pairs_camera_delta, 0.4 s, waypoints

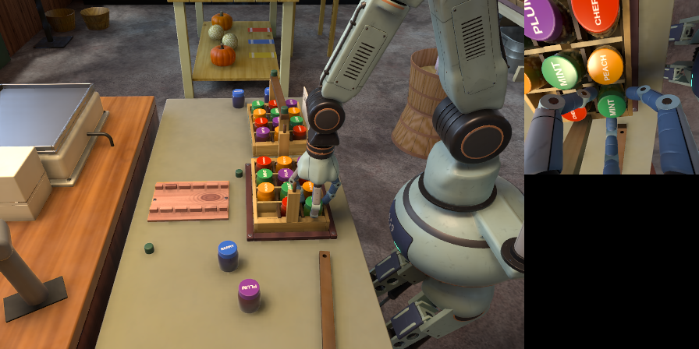R 123 68 964, -1 79 62, 82 36 -44, 49, tips 0 -32 146, 28 16 146, -28 16 146. Base. Camera 715, 1 -78 -63

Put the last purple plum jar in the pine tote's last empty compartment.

position x=-6 y=-57 z=-60 rotation rx=+0.0 ry=-0.4 rz=-0.3 grip=+1 thumb thumb_x=+0 thumb_y=+0 thumb_z=+0 index index_x=+0 index_y=+0 index_z=-1 middle middle_x=+0 middle_y=+0 middle_z=-1 | base forward=+0 left=+0 turn_left=+0.0
